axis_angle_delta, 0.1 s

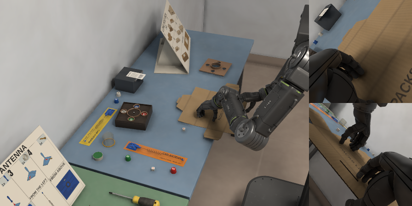R 309 -68 784, 44 18 -88, 81 35 47, 40, tips 13 13 104, 17 65 105, 3 66 105, -10 66 102, -23 68 92. L 436 46 793, 1 -1 -100, -94 33 -1, 47, tips 10 -9 103, 17 -68 105, 4 -68 104, -10 -70 102, -23 -72 92. Base. Camera 100 1429 1920, 32 -74 -60, -92 -38 -3

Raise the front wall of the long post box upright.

right position: 1.1 0.4 1.8; rotation: 0.32 0.92 0.21 0.2; gripper: 4.0; thumb: 0.0 0.0 0.0; index: 0.0 0.0 0.0; middle: 0.0 0.0 0.0; ring: 0.0 0.1 0.0; little: 0.0 0.0 0.0
left position: 0.0 0.1 -1.1; rotation: 0.05 -0.95 0.30 0.5; thumb: 0.2 -0.1 0.1; index: 0.0 -0.2 0.0; middle: 0.0 -0.1 0.0; ring: 0.0 0.0 0.0; little: 0.0 0.0 0.0
base: 0.0 0.0 0.0
